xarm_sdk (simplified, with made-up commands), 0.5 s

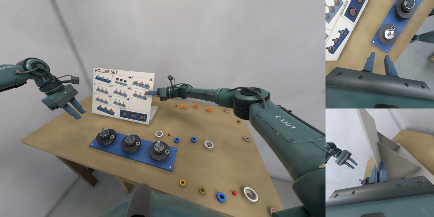R 677 -15 170, 34 93 -16, 78 -37 -51, 3. L 540 297 171, -3 -27 -96, -100 9 0, 28. Base. Camera 115 -13 490, 78 -12 -61, -16 -99 0
right.set_servo_cartesian([676.8, -14.7, 170.3, -107.0, -57.8, -5.6])
right.set_gripper_position(21)
left.set_servo_cartesian([539.6, 297.2, 171.1, 179.8, -16.0, -95.1])
left.set_gripper_position(213)
base.move(0.0, 0.0, 0.0)

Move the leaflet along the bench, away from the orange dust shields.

right.set_servo_cartesian([676.6, -13.7, 163.7, -105.5, -58.1, -6.9])
right.set_gripper_position(0)
left.set_servo_cartesian([539.4, 297.1, 171.5, 179.8, -16.0, -95.1])
